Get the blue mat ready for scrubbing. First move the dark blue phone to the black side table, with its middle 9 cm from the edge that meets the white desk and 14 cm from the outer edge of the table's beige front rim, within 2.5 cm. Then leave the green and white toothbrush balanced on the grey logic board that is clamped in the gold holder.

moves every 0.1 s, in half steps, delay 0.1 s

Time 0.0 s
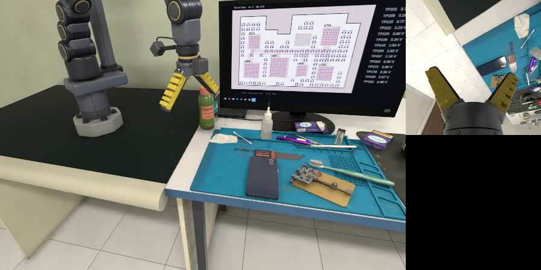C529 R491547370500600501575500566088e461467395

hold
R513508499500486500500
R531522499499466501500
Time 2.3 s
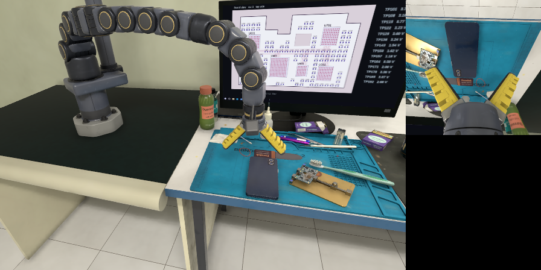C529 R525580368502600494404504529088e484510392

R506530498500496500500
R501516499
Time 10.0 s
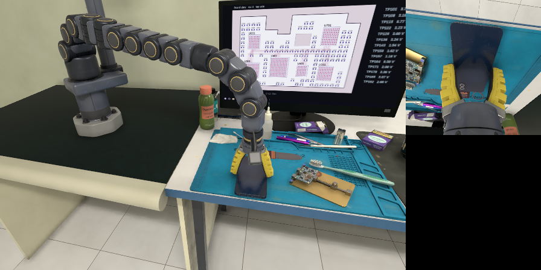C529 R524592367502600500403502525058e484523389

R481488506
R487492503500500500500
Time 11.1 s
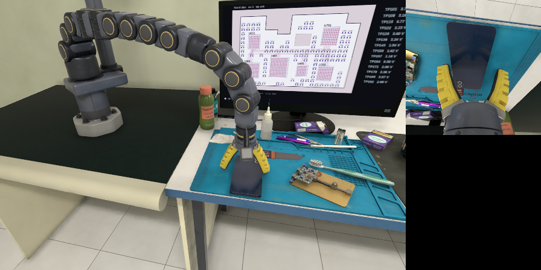C529 R520591368500600501403500525071e483517389

R506504500
R514512495
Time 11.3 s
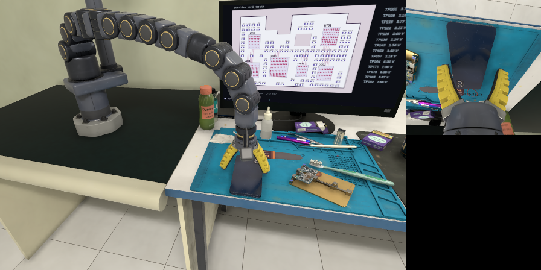C529 R520591368500600501403500525071e483517389

R516518494
R509520495
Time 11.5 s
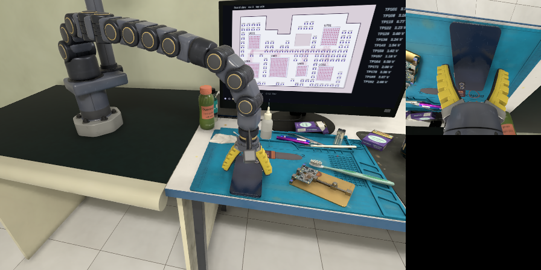C529 R522592367500600501403500525071e484520389

R503516497
hold
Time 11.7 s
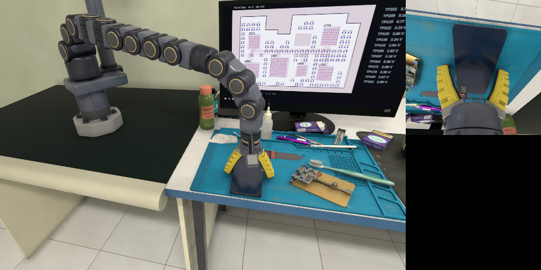C529 R523594367500600501403500525071e484524389

R499504501
R499500501500500500480
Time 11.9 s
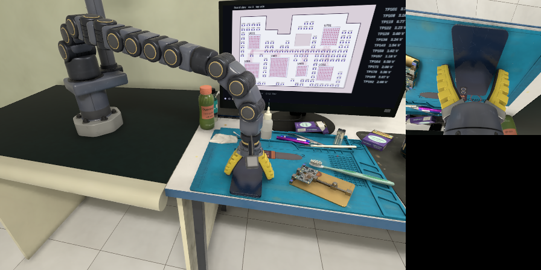C529 R523595367500600501403500525071e484525389

hold
hold
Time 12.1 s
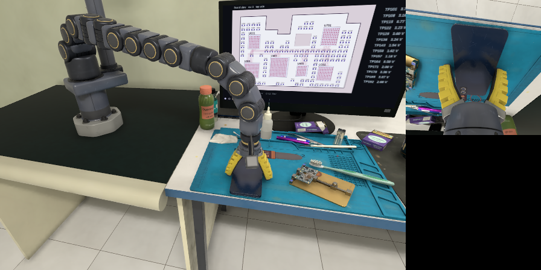C529 R522595367500600501403499525064e484525389

hold
hold
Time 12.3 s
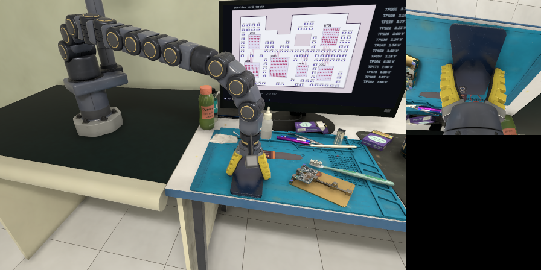C529 R522595367500600501403500525062e484525389

R500500500500500500491
R500498500
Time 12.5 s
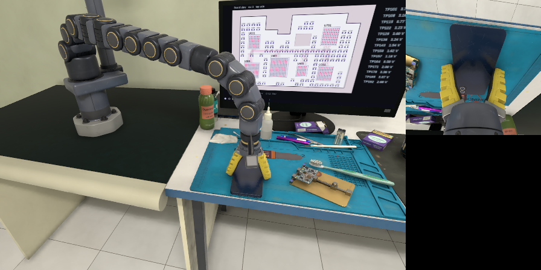C529 R522595367500600501403500525062e484525389

R501494499
R501490499
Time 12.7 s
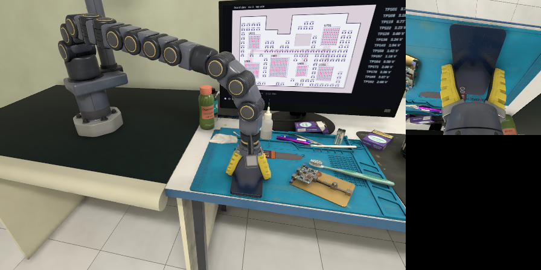C529 R522594367500600501403500525062e484524389

R500492500
hold
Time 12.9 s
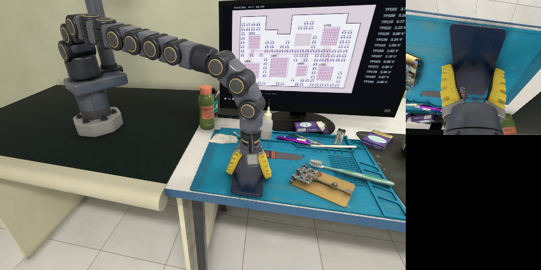C529 R523593367500600501403500525062e484524389

hold
hold
R491496502
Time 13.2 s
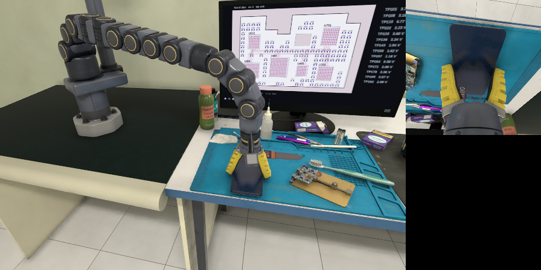C529 R522593367500600501403500525062e484524389

R480492507
R468488509
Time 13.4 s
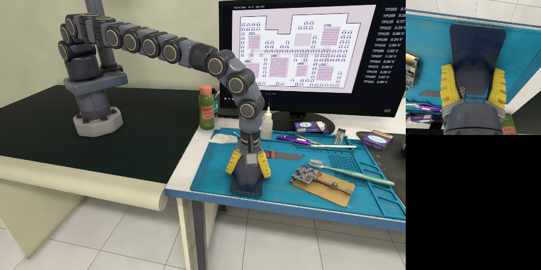C529 R522594367500600501403499525062e484522389

R459490515
R455488513
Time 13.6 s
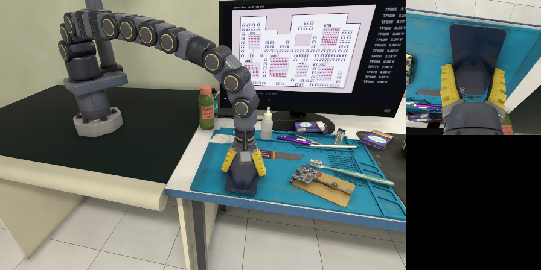C529 R518592368500600501403500525062e483516389

R455490513
R452494516
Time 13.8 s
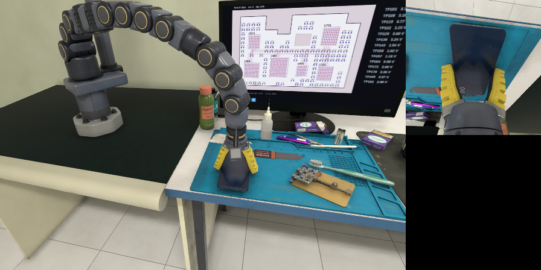C529 R514591370500600501403500525062e481511390

R454494514
R454498514500500503500
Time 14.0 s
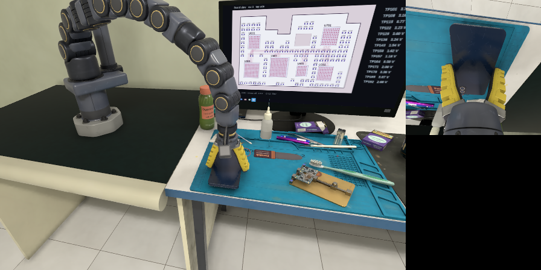C529 R509590372500600501403500525062e479506390

R454498514
R455500516
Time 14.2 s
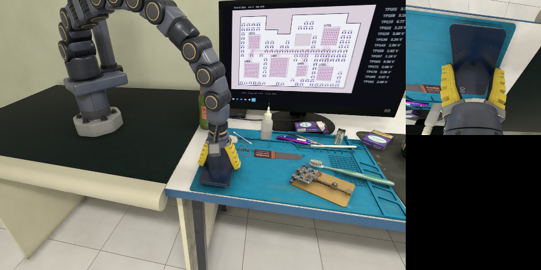C529 R504590373500600501403499525062e477503391

R455500516
R455498516
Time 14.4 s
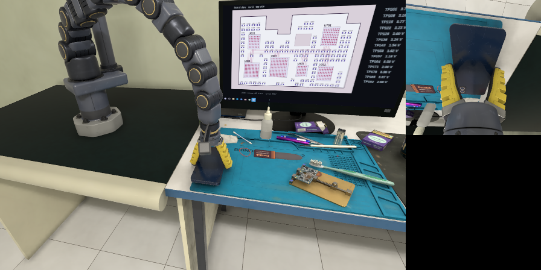C529 R499590375499600501403499525062e476501392

R455498516
R452500516
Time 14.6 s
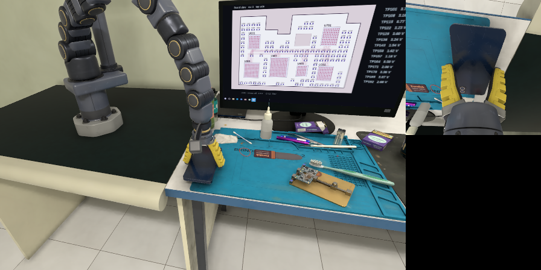C529 R494590377499600501403499525062e474499393

R455498516
R457500514
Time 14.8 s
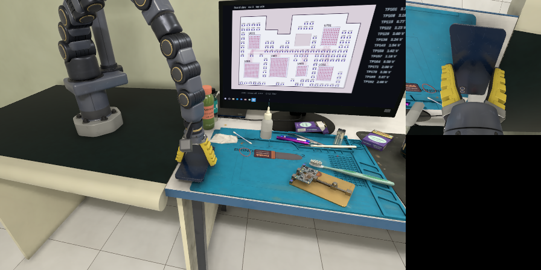C529 R489590378499600501403499525062e472497393

R454500514
R454500514
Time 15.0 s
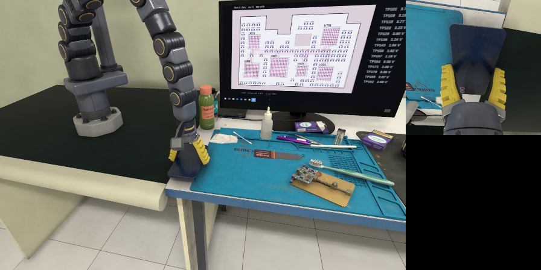C529 R484590380499600501403499525062e470495393

R455498516
R452498516
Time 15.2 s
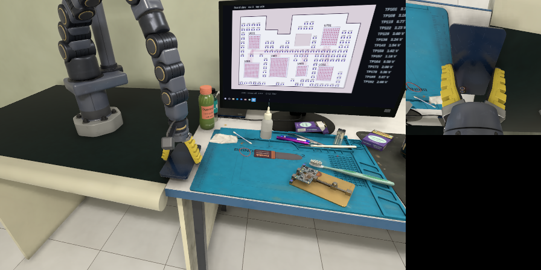C529 R479591382499600501403499525062e467494393

R454500514
R452500516
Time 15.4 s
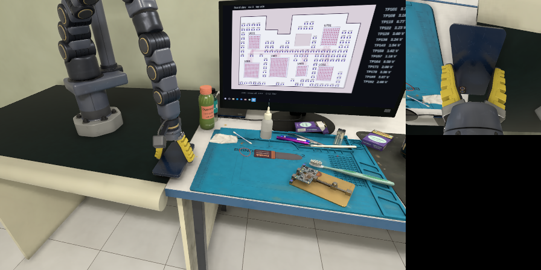C529 R473590384499600501403499525062e463493393

R457498514
R454498517
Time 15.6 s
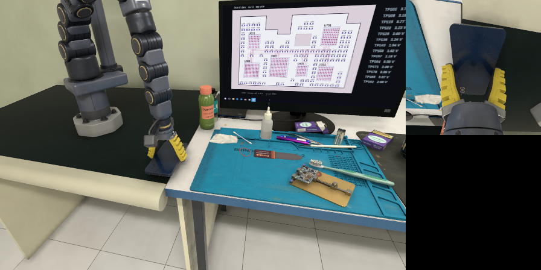C529 R470591385499600501403499525062e462492393

R457500514
R457502514
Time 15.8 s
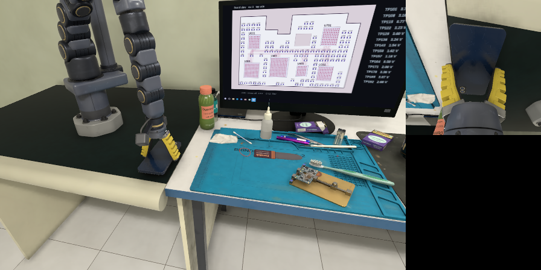C529 R465590387499600501403499525062e459492392

R458506513
R468512509
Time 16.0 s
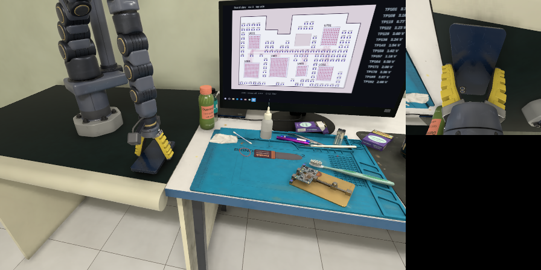C529 R459591389499600501403499525062e455492391

R475516508
R487516503
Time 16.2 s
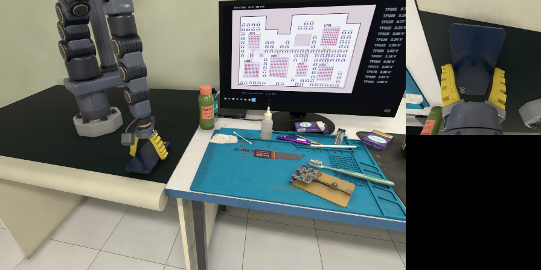C529 R456592389500600501403499525062e455493391

R497514500
R501508499
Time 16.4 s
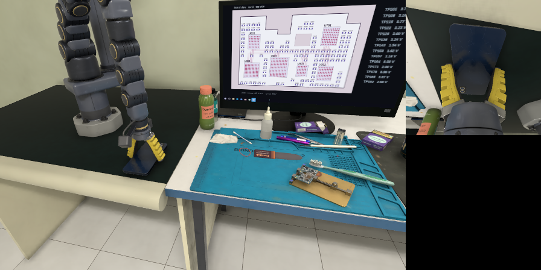C529 R454594390499600501403499525062e454494390

hold
hold
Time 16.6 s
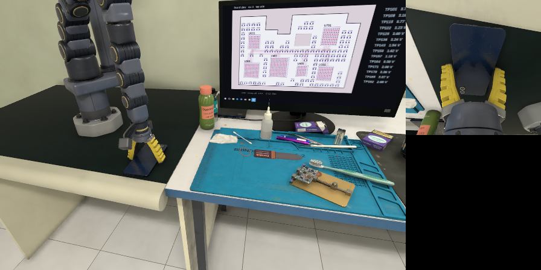C529 R455595390500600501403499525062e454495390

R500502500
R500504500500500500512
hold
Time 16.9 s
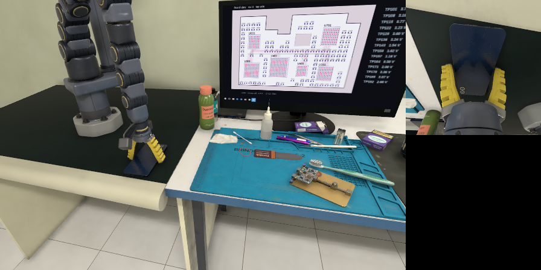C529 R455595390500600501403499525062e454495390

hold
hold
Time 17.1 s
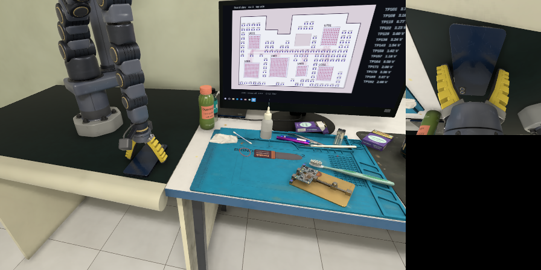C529 R455595390500600501403499524072e454496390

R500496500
R504480499
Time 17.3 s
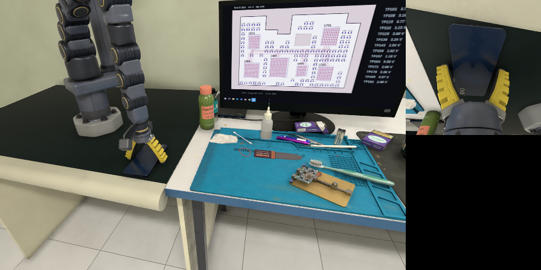C529 R455595390500600501403499525072e454496390

R511460498
R530444498496496501500
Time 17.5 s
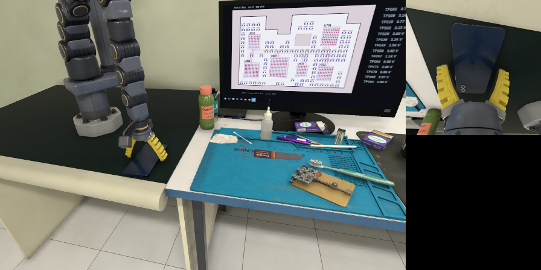C529 R455592390500600501403499525072e454494390

R551436495491490502492
R581448489484480503500
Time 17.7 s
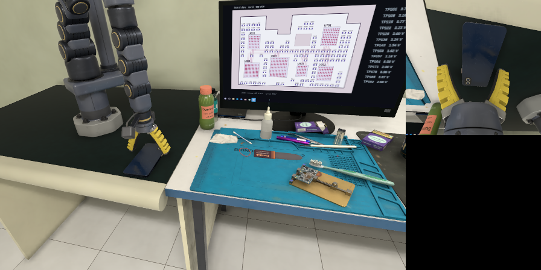C529 R461584389499600497402500521066e457485397

R603470486479472503491
R616486486473466503500
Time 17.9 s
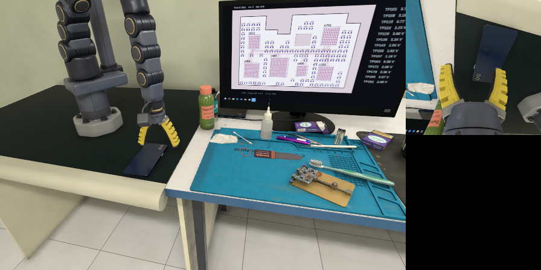C529 R468581388498600492401499514061e460484400

R617494487469464501492
R620496487466460498500
